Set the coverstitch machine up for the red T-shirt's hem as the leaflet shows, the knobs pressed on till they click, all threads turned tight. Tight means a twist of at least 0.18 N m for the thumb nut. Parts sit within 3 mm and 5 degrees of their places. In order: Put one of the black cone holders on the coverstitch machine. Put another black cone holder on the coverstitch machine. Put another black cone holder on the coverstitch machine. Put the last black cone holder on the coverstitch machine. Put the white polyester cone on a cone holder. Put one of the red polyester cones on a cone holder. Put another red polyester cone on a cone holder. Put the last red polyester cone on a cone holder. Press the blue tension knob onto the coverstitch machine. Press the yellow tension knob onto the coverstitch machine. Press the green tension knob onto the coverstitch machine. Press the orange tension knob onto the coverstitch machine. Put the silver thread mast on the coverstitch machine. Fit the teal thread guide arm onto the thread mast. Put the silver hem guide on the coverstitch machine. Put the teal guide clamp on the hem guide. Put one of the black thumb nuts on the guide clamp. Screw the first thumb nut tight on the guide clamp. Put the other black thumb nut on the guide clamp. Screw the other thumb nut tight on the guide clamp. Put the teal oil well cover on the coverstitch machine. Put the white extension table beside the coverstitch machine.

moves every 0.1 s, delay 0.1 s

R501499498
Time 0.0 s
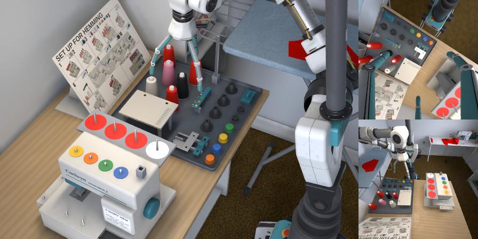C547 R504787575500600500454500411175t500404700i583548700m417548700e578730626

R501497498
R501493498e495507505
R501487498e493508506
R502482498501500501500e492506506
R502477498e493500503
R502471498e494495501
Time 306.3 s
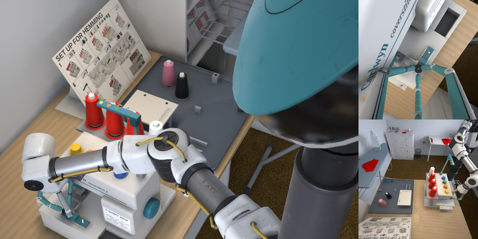C547 R417837481506599510471511405020t500483700i514508700m486508700e497738447

R501498499495425493500t500502500i498500500m501499500e496499498
R501498498496425492500t500505499i493496498m507496498
R501498498496425493500t500502500i499500500m501499500
R501498498496425493500e497499499
R501500498496428493500
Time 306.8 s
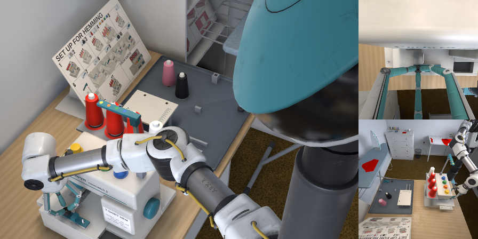C547 R417837481506599510567503426013t500486699i511506699m489506699e497737447

R500504499497447495500
R500509498499474497500
R501508498501511501500
R501505498503542504500e497505496
R502504499504563506500e498504497
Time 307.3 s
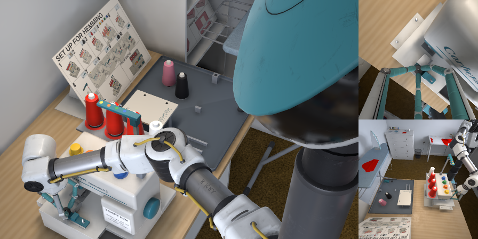C547 R417839481506599510590499456015t500486699i513508700m490508698e496738446

R501503500504572507500e498504497
R501503500504575507500m497499502
R502503499504576507500t500499500m496499502
R502503499505577507500e499506498
R502503499505577507500m495499502
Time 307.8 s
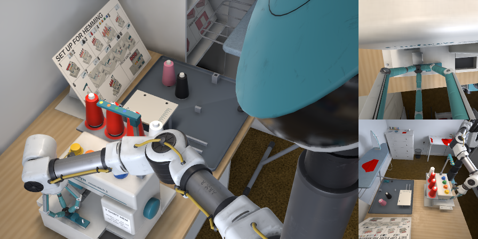C547 R416839481506599509512508401016t500485700i513507700m490508698e496739446

R502503499505577507500m495498502
R502503499504577507500t500501500i500501500m494498502e498505498
R502503500504576507500
R502503500504576507500m495499502
R501502500505576507500e498505498
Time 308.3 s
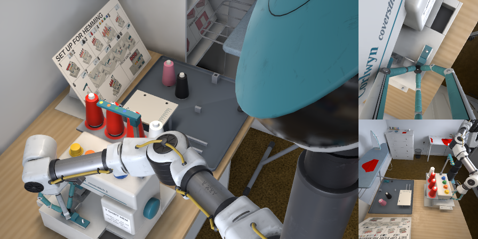C547 R416839481505599509421510440018t500486699i513507699m484508700e497740446

R502502499505577507500
R501501498505577507500m502500499
R501501498504577507500t500499500i497500500m504501499e499505497
R501501498504577507500
R501501498504577508500i496500499
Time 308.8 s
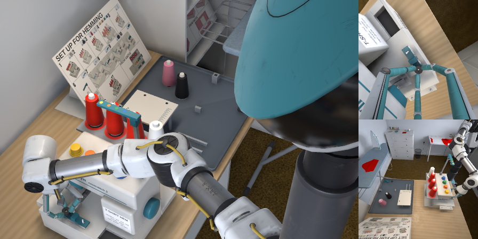C547 R417840481506599509408502538019t500486699i515508700m486508700e497741446

R501501498505576508500t500499501m502500499e499506499
R501501498505576508500i495499499
R501501498505576507500t500499501m502500499
R501502498504577507500i495498499e498506497
R501502499504577507500
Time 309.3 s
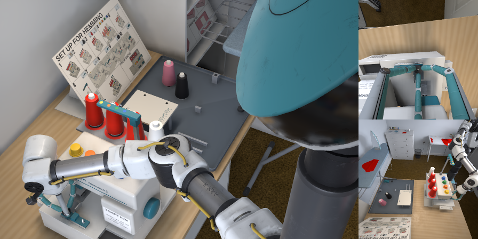C547 R417839481506599509486491599017t500485699i513509700m488508699e497743445

R501502499505577508500
R501502499505577507500t500499501i496497499m500500501e500506497
R501502499505577507500
R501502499505576507500
R501503499505572507500i499498499e499506498
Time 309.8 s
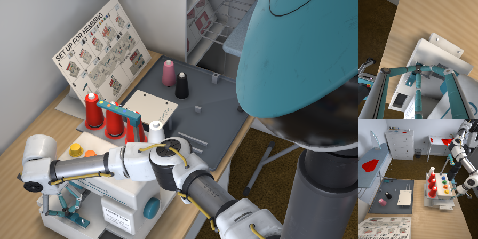C547 R417839481506599509578490561015t500485700i511507699m488508700e497745445

R501502499503553505500m499499500
R501502499502532503500
Ri499499499
Ri500499500
hold
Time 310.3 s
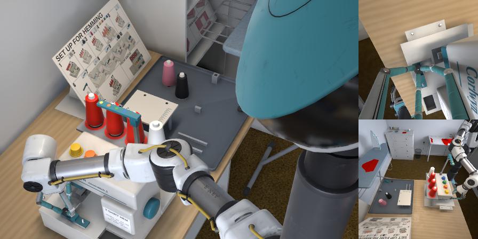C547 R417839481506599509598493519016t500484700i511507699m488508699e497745445

Rt500501500i501500500m498498501
R501499499t500499500i502502501m496499501
R502494499
R502492499500488499500t500498499i502501500
R501492499498466497500m500501500
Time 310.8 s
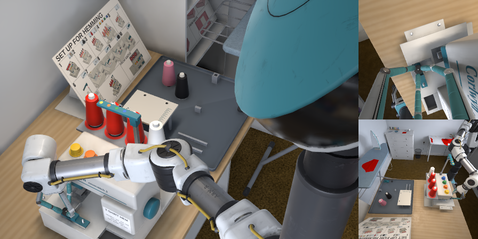C547 R417839481506599509598492520020t500483700i513508700m484507700e498745446

R501494498497445495500
R500496498496432493500t500501500m501501499e496496498
R500498498496427493500e496495499
R500498498496425493500m501500500
R501498498496425493500
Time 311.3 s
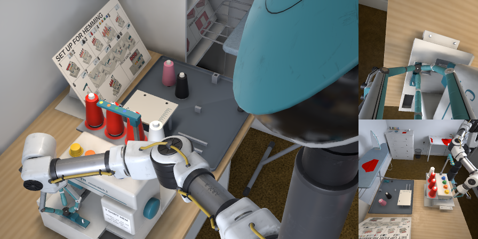C547 R417838481506599510556489582020t500484699i514508699m486508699e498743446

R502498498496425493500e497494501
R501498499496425493500
R501498499495425493500
R500498498496425492500
R501499498496425492500e495497498
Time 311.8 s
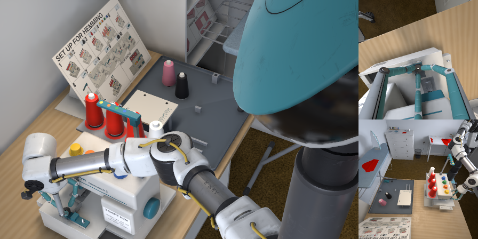C547 R417837481505599509457494590019t500484699i514508699m486508700e498741447

R501499498496425492500
R501498498496425493500
R501498499495424493500
R501498499496424493500e496498499
R501498499496425493500
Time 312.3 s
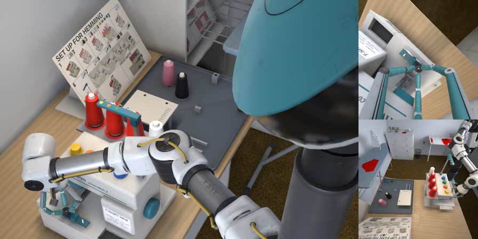C547 R417838481506599509401505509019t500484699i514508699m486508700e498740447

R500498498496425493500
R500499498496425492500
R501499498496425492500e495498497
R501499498496425492500
R501498498496425493500
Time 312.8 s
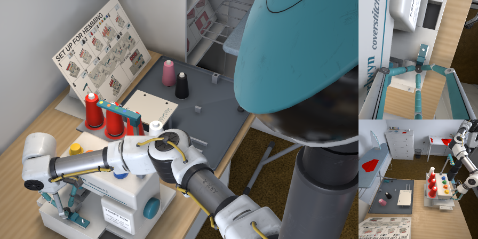C547 R417838481506599509442511419019t500484699i514508699m486508700e497738447

R501498498496425493500e497498499
R501498499496425493500
R501498499496425493500t500501500i498499500m502499500
R500498498496424493500t500507498i491495497m510494497
R501498498496424493500t500501500i498499499m503499499e496498499
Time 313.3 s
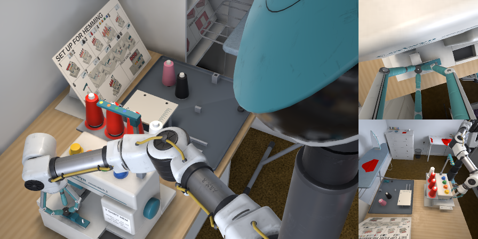C547 R417838481506599510550505414012t500486699i511506699m490506699e497737447

R501498498496424493500t500499501i502501501m498501501
R501501499496437494500m495503502
R501507498498459496500
R501510499500493499500
R501507498502528502500
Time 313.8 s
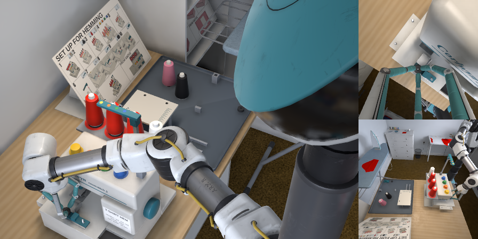C547 R417839481506599509596497471016t500485700i512507699m488507700e496737446

R501504499503554505500e496505497
R501504499504569506500m498499501e497504497
R501503500505574507500m496499501e498504498
R501503500505576507500
R501503500505576507500m495498502
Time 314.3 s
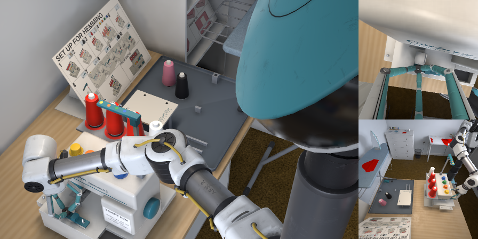C547 R416839481506599509542506409015t500485700i512507699m490509698e496738446

R501503500504577507500e499505497
R502503499504577507500m494497503
R502503499505577507500i501501501
R502503500505577507500e499506498
R502503500505577507500m494498502
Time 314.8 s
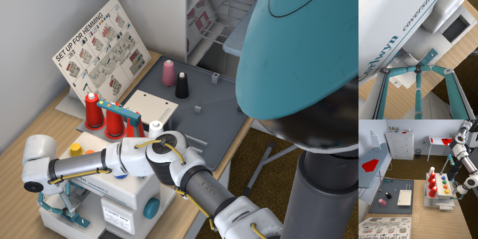C547 R416839481506599509452511413015t500485700i512506699m489507699e496740446

R502503500505577507500i502502501
R502503500504577507500e499505498
R501502499504576507500i501504501m502501499
R501501499504576507500m504501499
R501501499505576507500i498503501m504501499e499504498
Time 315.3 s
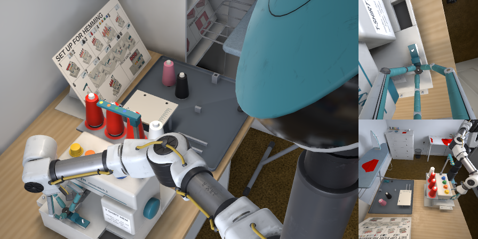C547 R417840481506599509400506498020t500485700i516507700m484507701e497741446

R501501498505577508500m504500499
R501500498505577508500i495502500m504499498
R500500498505577508500i495499499e499505498
R500499498504577508500
R500499498504576507500t500503499i495498498m503497499
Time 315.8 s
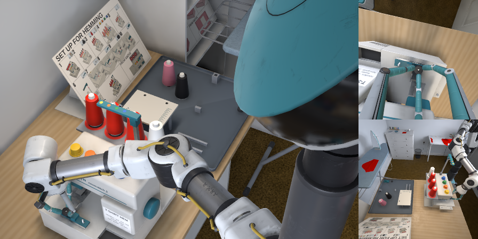C547 R417840481506599510448495585021t500483700i515510701m486509700e497742446

R500499498504575507500i495498498m503496499
R501499498505575507500t500504499i495497498e498504498
R501499498505575507500m504496499
R501499498505576508500i494496498m503496499
R501499499505576508500t500508498i489493496m508494497
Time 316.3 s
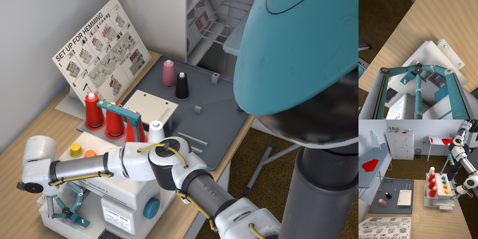C547 R417840481506599509547489587021t500483700i514510700m486509700e497744445

R501499499505576508500t500513495i484489493m514490494e499507498
R500499499504563506500t500514495i482489493m516490494
R500499499502541504500i485490493m514490494
R501501499t500511497i488491495m511491496
Ri486491494m512490495
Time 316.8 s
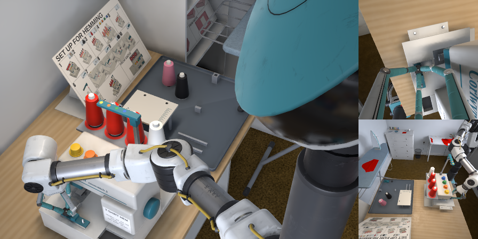C547 R417840481506599509598493521013t500488698i511507699m490509698e498746445

Rt500510497i485490493m514490494
Rt500511497i483489493m515489494
R501500499t500510497i484490493m514489494
R501496499t500507498i489492495m510492496
R501492499500496499500t500501500i497497498m502496499
R501491499499477497500t500496501i503500500m497499501
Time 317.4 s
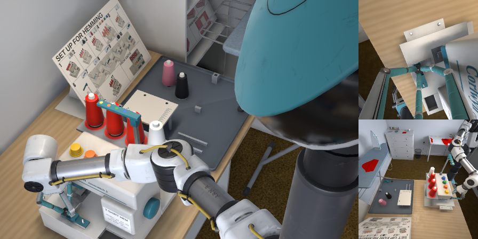C547 R417840481506599509598493518013t500488698i511507699m489508698e498746445

R501491498498454496500t500496501i504501500m496500501e498492502
R501494498497436494500t500496501
R501497498496428493500i502501501
R501498499496426493500
R501499498496425493500e497495500
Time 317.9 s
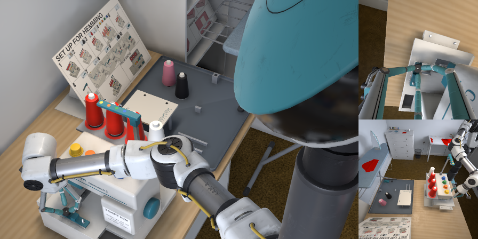C547 R417838481506599509547489587020t500484699i515508700m486508699e498743446

R501499498496425493500
R501498499496425493500
R500498499496425493500
R500498499496425493500e496496499
R501498498496425493500
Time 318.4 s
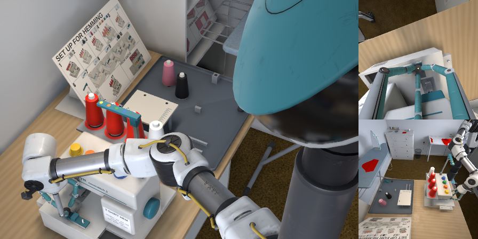C547 R417838481506599510457494590020t500484699i515508700m486508699e498741446

R501498498496425492500
R501499498496425492500
R500498498496425492500e495499497
R501498498495424493500
R501498498495424493500e496496499
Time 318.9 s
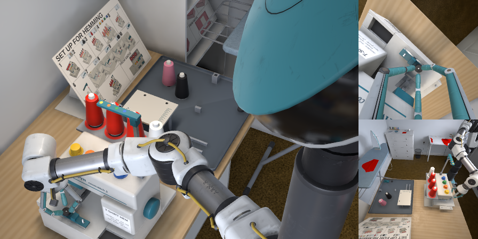C547 R417838481506599509400506499020t500484699i515508700m486508699e498740447

R501498499496425493500
R501498499496425493500
R500498498496425493500
R501499498496425492500e495498497
R501499498496425493500
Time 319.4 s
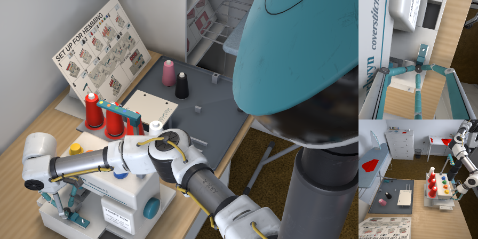C547 R417838481506599509451511414020t500484699i515508700m486508699e497739447

R501499498496425493500
R501498499496424493500
R501498499496424493500t500502500i498499500m502500500e496498498
R501498499496425493500t500504499i494497498m505497499
R500498498496425493500t500501500i499500500m501500500
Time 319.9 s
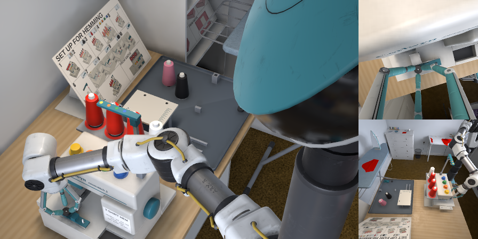C547 R417838481506599509550505414013t500486699i511506699m489506699e497737447

R500498498496425493500
R501499498496428493500i502501501e496499498
R501504499497448495500
R501508499499474498500
R501508498501511501500
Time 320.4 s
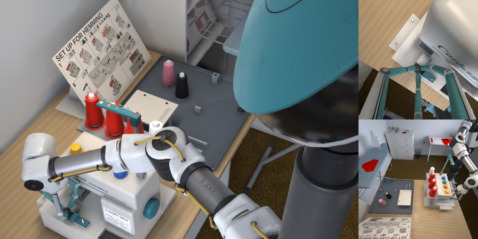C547 R417839481506599509595497470016t500485699i513507700m488508699e496737446

R501505498503541504500
R501503498504563506500m499499501e497506497
R501503499504572507500
R501502499504575507500t500501500i498499499
R501502499505576507500t500506498i491495497m504495499e498505498
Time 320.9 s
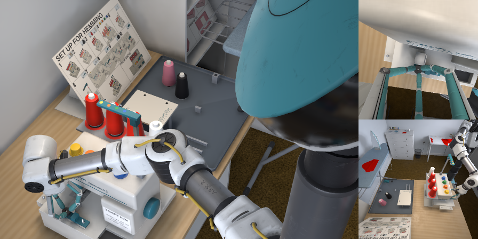C547 R417840481505599509551505414016t500485699i513507699m490509698e496739446

R501502499505577507500t500511496i485492494m510491496
R501502499505577507500t500511496i484492494m512490495
R501502500505577507500t500505498i486494495m510491496e498505497
R501502501505577507500t500490504i502505502m496499502
R502502502505577507500i502507502
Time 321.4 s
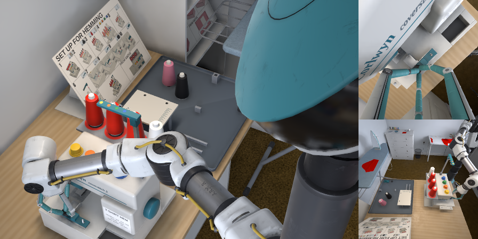C547 R416840480506599509452511413008t500493697i511502698m490508698e496740446

R502502502505577508500i503508503m496498502e499504499
R502503500505576508500i503507503m496498502
R502503500504576507500i503507503
R501503499504576507500i503507502m498498500
R501503499504577507500i503508503m501500499e498505498
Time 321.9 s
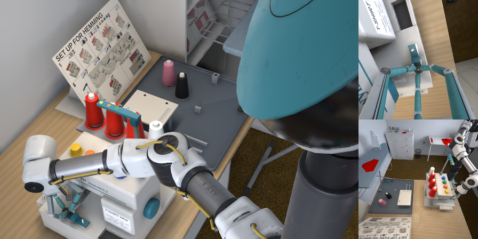C547 R417839481506599509400506498016t500486699i512505698m485507701e497741446

R501503499505577507500i504508503m502501499
R501503499505577507500
R501503499505576507500
R501502499505576507500i503504502e499507497
R501501498505576508500i499497500
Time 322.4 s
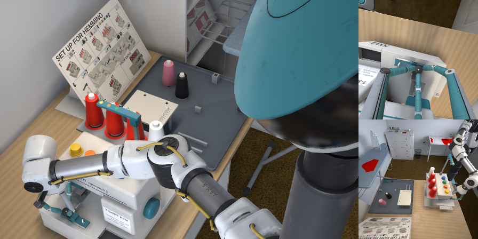C547 R417840481506599509457494590022t500484700i516514702m487508700e497743446

R500501498505576508500i497495498
R500500499505577508500i497495498e499505498
R501500498504577508500m500498500
R500499498504577508500t500503500i498497499
R500499498504576507500t500504499i497496498e499504497
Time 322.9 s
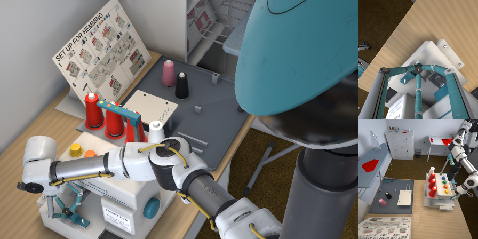C547 R417840481506599509547489587021t500483700i515510700m487509700e498744445

R500499499505576507500m500497500
R500500499505572507500
R501500499504553505500t500505499i497497499m500496500
R501500499502531503500
Rm501495499
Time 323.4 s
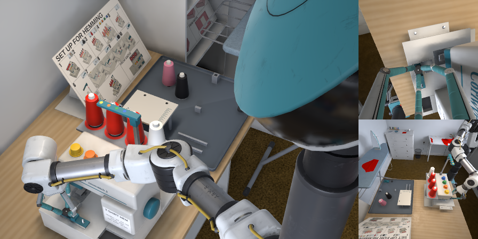C547 R417840481506599510597492522019t500484700i513507699m486509700e498746445

Rt500505498i498498500
Rt500506498
Rm502495500
R501498499500499500500t500502498i502501500m498497500
R501494499500496500500t500501498
R501492499499484499500t500499498i505503500m496498499
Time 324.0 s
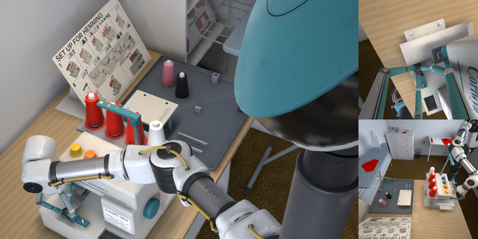C547 R417840481506599509598492519019t500484699i513507699m486508700e498746445

R501492499498464497500t500497499m496500499e500492502
R501494498497446495500t500496501i503502500m498503500
R501496498497435494500t500497502m499504501
R501498498496431493500
R501498498496430493500
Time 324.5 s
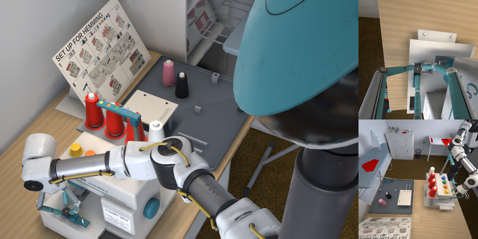C547 R417838481506599510571489570028t500480699i518510699m482510700e498744446

R501498498496430493500t500499500e496497498
R501498498496430493500
R501501499497441495500t500500499m501500500
R501505499498462496500t500501500
R501509498
